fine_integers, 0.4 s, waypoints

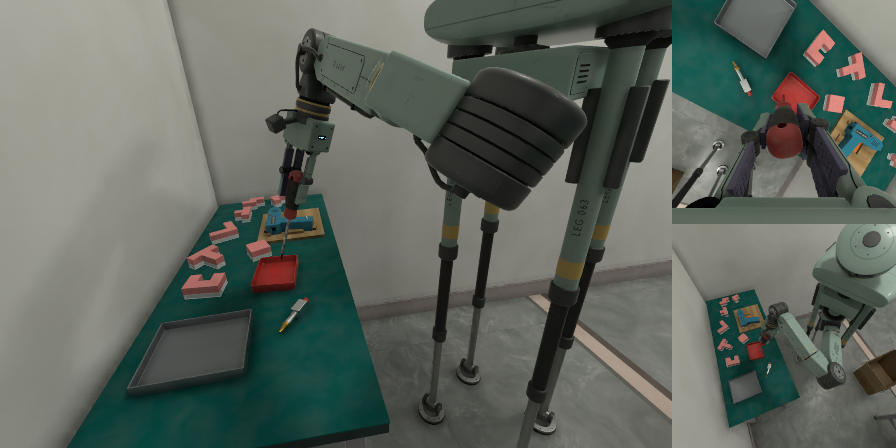R 521 -249 232, 24 -22 -95, -1 -98 22, 31. Base. Camera 828 260 414, -57 -72 -41, -76 65 -7
52107,-24888,23158,28975,239,3521,3135,0,0,0

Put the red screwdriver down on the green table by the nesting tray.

59836,-16814,23552,30785,-5134,1183,2261,-42,-10,-2
